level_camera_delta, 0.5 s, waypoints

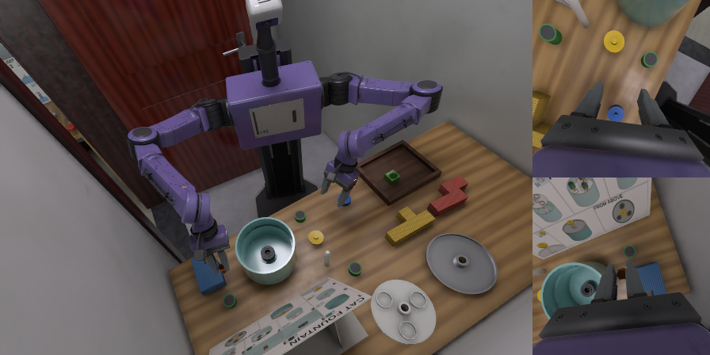R -241 802 307, 11 92 -39, -96 -1 -29, 20. L 106 861 553, -27 93 -23, -66 0 75, 62. Base. Camera 983, -11 79 60, 99 14 0

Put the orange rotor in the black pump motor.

R606535586500492500491 L500500500
